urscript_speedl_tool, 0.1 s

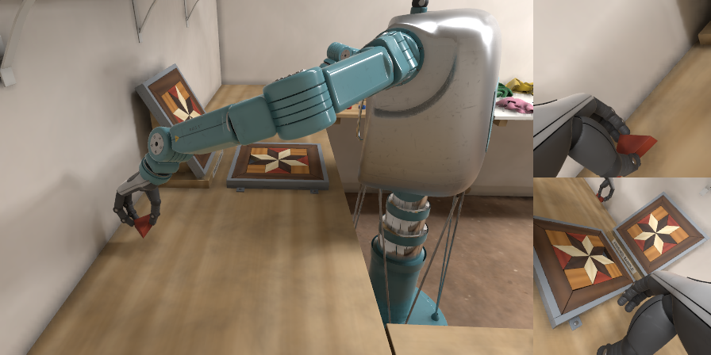R 167 381 1255, -1 100 0, -93 -1 -37, 63, tips 15 7 124, 21 85 125, 4 86 125. L -283 452 656, 1 100 0, 98 -1 -18, 29, tips 15 -26 124, 21 -68 125, 3 -71 125. Base. Camera 519, 0 47 88, 100 0 0

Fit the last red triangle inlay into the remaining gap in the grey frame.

speedl(in_tool([-0.013, -0.010, -0.009, -0.01, 0.00, 0.19]), a=5) # right
rq_move(88) # right
set_thumb([0.000, 0.000, 0.000]) # right
set_index([0.000, 0.000, 0.000]) # right
set_middle([0.000, 0.000, 0.000]) # right
speedl(in_tool([0.173, 0.083, 0.000, -0.08, -0.05, 1.16]), a=5) # left
rq_move(217) # left
set_thumb([0.000, 0.000, 0.000]) # left
set_index([0.000, 0.000, 0.000]) # left
set_middle([0.000, 0.000, 0.000]) # left
set_base([0.000, 0.000, 0.00])
